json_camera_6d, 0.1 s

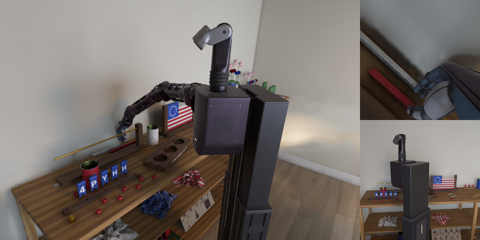R -355 126 1415, 11 97 21, -80 -4 60, 22, tips 13 22 105, 18 57 106, 3 57 105, -10 57 102, -23 59 92. Base. Camera 701, 3 -93 -37
{"arm": {"position": [-0.355, 0.126, 1.415], "rotation": [-0.586, 0.235, -0.775, -0.803, -0.039, 0.595], "gripper": 0.022, "thumb": [0.013, 0.022, 0.105], "index": [0.018, 0.057, 0.106], "middle": [0.003, 0.057, 0.105], "ring": [-0.010, 0.057, 0.102], "little": [-0.023, 0.059, 0.092]}, "base": [0.000, 0.000, 0.000]}

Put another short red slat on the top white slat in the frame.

{"arm": {"position": [-0.355, 0.129, 1.416], "rotation": [-0.590, 0.234, -0.773, -0.800, -0.039, 0.599], "gripper": 0.022, "thumb": [0.013, 0.022, 0.104], "index": [0.018, 0.057, 0.105], "middle": [0.003, 0.057, 0.105], "ring": [-0.010, 0.056, 0.102], "little": [-0.023, 0.059, 0.092]}, "base": [0.000, 0.000, 0.000]}
